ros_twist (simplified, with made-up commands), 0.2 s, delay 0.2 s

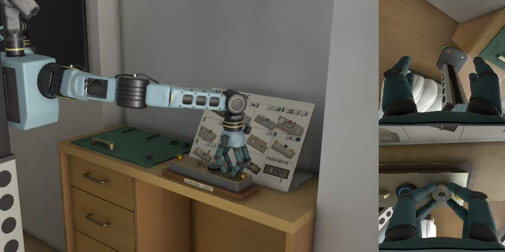R 294 -729 73, 2 0 -100, -11 -99 0, 19, tips 19 -17 130, 19 17 130, -19 17 131, -19 -17 131. L 299 300 257, 0 0 -100, 39 -92 0, 112, tips 19 66 131, 19 -66 131, -19 -66 131, -19 66 131. Base. Camera -931 -1423 613, 79 55 -27, 58 -82 0

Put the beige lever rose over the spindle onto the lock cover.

right_twist: {linear: {x: 0.000, y: 0.000, z: 0.000}, angular: {x: 0.00, y: 0.00, z: 0.00}}
right_gripper: {position: 0.030}
right_thumb: {thumb_x: 0.000, thumb_y: -0.023, thumb_z: 0.001}
right_index: {index_x: 0.000, index_y: 0.024, index_z: 0.001}
right_middle: {middle_x: 0.000, middle_y: 0.026, middle_z: 0.001}
right_ring: {ring_x: 0.000, ring_y: -0.025, ring_z: 0.001}
left_twist: {linear: {x: 0.000, y: 0.000, z: 0.000}, angular: {x: 0.00, y: 0.00, z: 0.00}}
left_gripper: {position: 0.112}
left_thumb: {thumb_x: 0.000, thumb_y: 0.000, thumb_z: 0.000}
left_index: {index_x: 0.000, index_y: 0.000, index_z: 0.000}
left_middle: {middle_x: 0.000, middle_y: 0.000, middle_z: 0.000}
left_ring: {ring_x: 0.000, ring_y: 0.000, ring_z: 0.000}
cmd_vel: {linear: {x: 0.000, y: 0.000}, angular: {z: 0.00}}
